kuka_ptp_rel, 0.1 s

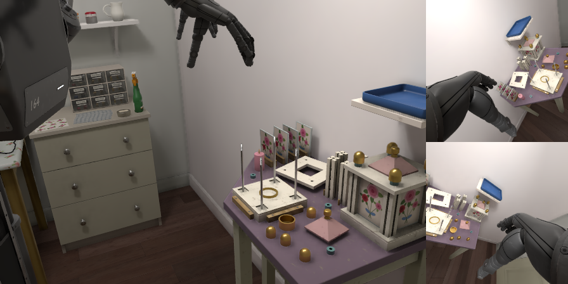R joints 138 21 -115 121 88 -67 98, 441 -15 442, 0 0 -100, 100 0 0, 81, tips 13 -10 103, 18 89 104, 3 90 105, -11 90 102, -24 88 86. L joints 41 118 -32 125 101 -53 22, 388 416 444, 0 0 -100, -100 0 0, 81, tips 13 10 103, 18 -89 104, 3 -90 105, -11 -90 102, -24 -88 86. Torso joints 846. Base. Camera 428 -671 555, -1 93 -37, 100 -1 -6

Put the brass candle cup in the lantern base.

R: PTP_REL {A1 -0.14, A2 -0.34, A3 0.02, A4 -0.36, A5 0.06, A6 -0.01, A7 -0.07}
L: PTP_REL {A1 -0.07, A2 -0.18, A3 -0.15, A4 -0.34, A5 0.02, A6 0.03, A7 -0.29}
SET_base({forward 1.7, left 2.9, turn_left -0.05})
